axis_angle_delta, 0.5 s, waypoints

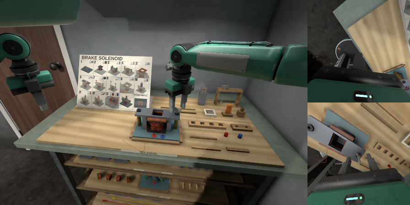R 416 -306 141, 0 1 -100, 54 -84 -1, 50. L 378 194 177, 1 -1 -100, 64 -77 1, 0. Base. Camera -66 -195 448, 86 -2 -50, -3 -100 0

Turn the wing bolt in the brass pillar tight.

right position: 3.8 -1.1 0.1; rotation: -0.02 -0.03 1.00 9.8
left position: 0.0 0.0 0.0; rotation: 0.56 -0.83 0.05 0.1
base: 0.0 0.0 0.0
